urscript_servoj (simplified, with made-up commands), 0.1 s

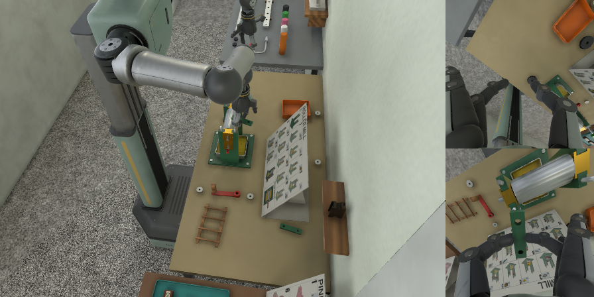R joints 96 22 -112 115 -70 -3 110, 420 -78 287, 0 -1 -100, 32 95 -1, 15, tips 0 -17 128, 23 89 140, 0 15 130, -23 78 145. L joints 110 73 -122 125 -76 -2 -91, 392 364 323, 0 -1 -100, 63 -78 0, 38, tips 0 29 145, 23 -100 131, 0 -27 147, -23 -103 129. Torso joints 917. Base. Camera 533 -992 1277, -13 61 -78, 99 16 -5
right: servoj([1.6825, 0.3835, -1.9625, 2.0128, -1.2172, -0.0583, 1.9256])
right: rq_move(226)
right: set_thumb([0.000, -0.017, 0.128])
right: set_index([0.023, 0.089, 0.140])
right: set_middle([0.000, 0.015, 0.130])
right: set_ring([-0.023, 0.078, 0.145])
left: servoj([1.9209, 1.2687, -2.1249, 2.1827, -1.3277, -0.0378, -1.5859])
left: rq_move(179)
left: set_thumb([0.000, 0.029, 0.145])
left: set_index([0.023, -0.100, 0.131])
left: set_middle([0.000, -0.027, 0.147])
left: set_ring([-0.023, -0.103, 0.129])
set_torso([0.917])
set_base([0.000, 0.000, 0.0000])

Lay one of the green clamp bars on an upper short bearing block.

right: servoj([1.6739, 0.2222, -1.9367, 1.9593, -1.2210, -0.0358, 1.9139])
right: rq_move(255)
right: set_thumb([0.000, -0.011, 0.125])
right: set_middle([0.000, 0.004, 0.124])
right: set_ring([-0.023, 0.078, 0.146])
left: servoj([1.9066, 1.2688, -2.1177, 2.1796, -1.3249, -0.0430, -1.5879])
left: set_thumb([0.000, 0.028, 0.145])
left: set_index([0.023, -0.103, 0.128])
left: set_ring([-0.023, -0.104, 0.129])
set_torso([0.920])
set_base([0.000, 0.000, -0.0004])
